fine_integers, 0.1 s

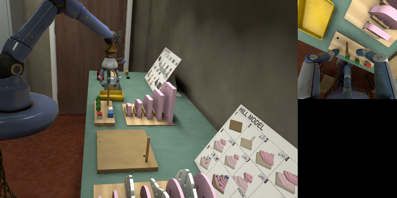R 469 301 157, -1 -1 -100, 2 -100 1, 52, tips 0 -34 146, 29 17 146, -30 17 146. Base. Camera 412 -1070 617, 19 91 -36, 98 -17 9
46937,30055,15657,31321,321,-90,5194,0,-3400,14637,2937,1679,14640,-2951,1705,14645,0,0,0

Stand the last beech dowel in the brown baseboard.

46869,30040,15143,31323,325,-89,4969,0,-3154,14636,2691,1579,14637,-2705,1554,14643,1,0,0
